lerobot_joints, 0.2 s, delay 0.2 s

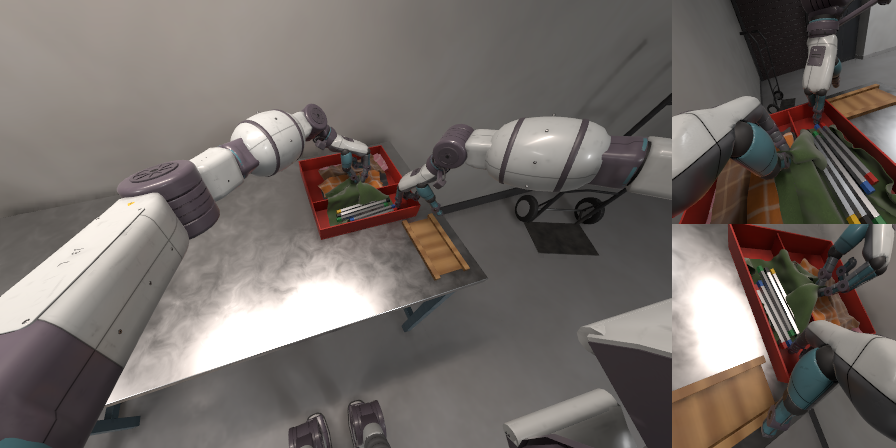R joints 87 71 -91 106 73 -57 -2, 589 -407 54, -24 -30 -92, 72 58 -38, 84, tips 21 -13 152, 21 129 153, 9 54 93. L joints 88 1 -85 47 119 -60 -50, 743 -252 81, -30 -15 -94, -9 99 -13, 0, tips 20 -48 151, 25 -66 153, 8 -56 79. Torso joints 512. Base. Head -14 54. Camera 164 -18 673, 56 -14 -81, -25 -97 0
{"right_j1.pos": 86.9, "right_j2.pos": 70.9, "right_j3.pos": -91.0, "right_j4.pos": 106.4, "right_j5.pos": 72.9, "right_j6.pos": -56.6, "right_j7.pos": -1.9, "right_grip.pos": 71, "right_thumb_x.pos": 21.1, "right_thumb_y.pos": -13.4, "right_thumb_z.pos": 151.9, "right_index_x.pos": 21.5, "right_index_y.pos": 128.7, "right_index_z.pos": 152.9, "right_middle_x.pos": 8.8, "right_middle_y.pos": 54.1, "right_middle_z.pos": 92.6, "left_j1.pos": 88.4, "left_j2.pos": 1.2, "left_j3.pos": -85.0, "left_j4.pos": 46.8, "left_j5.pos": 118.8, "left_j6.pos": -59.8, "left_j7.pos": -50.4, "left_grip.pos": 0, "left_thumb_x.pos": 19.9, "left_thumb_y.pos": -48.0, "left_thumb_z.pos": 151.5, "left_index_x.pos": 25.3, "left_index_y.pos": -66.2, "left_index_z.pos": 153.3, "left_middle_x.pos": 8.5, "left_middle_y.pos": -55.8, "left_middle_z.pos": 78.7, "t1.pos": 511.6, "forward.pos": 0.0, "left.pos": 0.0, "turn_left.pos": 0.0, "pan.pos": -14.3, "tilt.pos": 54.5}

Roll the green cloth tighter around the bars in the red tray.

{"right_j1.pos": 86.7, "right_j2.pos": 70.4, "right_j3.pos": -90.8, "right_j4.pos": 107.3, "right_j5.pos": 72.1, "right_j6.pos": -57.1, "right_j7.pos": -0.5, "right_grip.pos": 71, "right_thumb_x.pos": 21.2, "right_thumb_y.pos": -13.6, "right_thumb_z.pos": 152.1, "right_index_x.pos": 22.0, "right_index_y.pos": 129.4, "right_index_z.pos": 152.7, "right_middle_x.pos": 8.8, "right_middle_y.pos": 54.1, "right_middle_z.pos": 92.4, "left_j1.pos": 88.4, "left_j2.pos": 1.2, "left_j3.pos": -85.0, "left_j4.pos": 46.8, "left_j5.pos": 118.8, "left_j6.pos": -59.8, "left_j7.pos": -50.5, "left_grip.pos": 0, "left_thumb_x.pos": 24.8, "left_thumb_y.pos": -75.5, "left_thumb_z.pos": 139.8, "left_index_x.pos": 30.0, "left_index_y.pos": -40.7, "left_index_z.pos": 141.0, "left_middle_x.pos": 8.5, "left_middle_y.pos": -55.8, "left_middle_z.pos": 78.7, "t1.pos": 511.6, "forward.pos": 0.0, "left.pos": 0.1, "turn_left.pos": 0.0, "pan.pos": -14.2, "tilt.pos": 54.5}
